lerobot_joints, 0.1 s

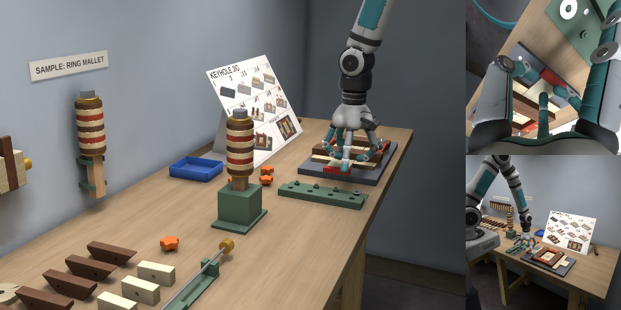R joints 11 31 131 -1 17 1, 428 -75 900, 0 -1 -100, 98 -20 0, 34, tips 0 -26 133, 113 -37 129, 15 20 132, -14 20 133, -111 -36 131. Torso joints 777. Base. Camera 182 1109 1309, 42 -85 -32, -90 -44 -1
{"j1.pos": 11.4, "j2.pos": 31.2, "j3.pos": 131.4, "j4.pos": -1.0, "j5.pos": 17.5, "j6.pos": 0.9, "grip.pos": 22, "thumb_x.pos": 0.0, "thumb_y.pos": -25.5, "thumb_z.pos": 133.2, "index_x.pos": 112.8, "index_y.pos": -36.8, "index_z.pos": 129.2, "middle_x.pos": 14.9, "middle_y.pos": 19.9, "middle_z.pos": 132.3, "ring_x.pos": -14.3, "ring_y.pos": 20.3, "ring_z.pos": 132.6, "little_x.pos": -110.5, "little_y.pos": -35.6, "little_z.pos": 131.4, "t1.pos": 777.0, "forward.pos": 0.0, "left.pos": 0.0, "turn_left.pos": 0.0}

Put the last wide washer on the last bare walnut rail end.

{"j1.pos": 3.6, "j2.pos": 30.8, "j3.pos": 136.1, "j4.pos": 1.7, "j5.pos": 13.2, "j6.pos": 14.6, "grip.pos": 22, "thumb_x.pos": 0.0, "thumb_y.pos": -25.5, "thumb_z.pos": 133.2, "index_x.pos": 112.1, "index_y.pos": -36.7, "index_z.pos": 129.6, "middle_x.pos": 15.1, "middle_y.pos": 20.0, "middle_z.pos": 132.2, "ring_x.pos": -14.9, "ring_y.pos": 21.1, "ring_z.pos": 132.6, "little_x.pos": -114.0, "little_y.pos": -36.8, "little_z.pos": 127.8, "t1.pos": 777.0, "forward.pos": -0.1, "left.pos": -0.2, "turn_left.pos": 0.0}
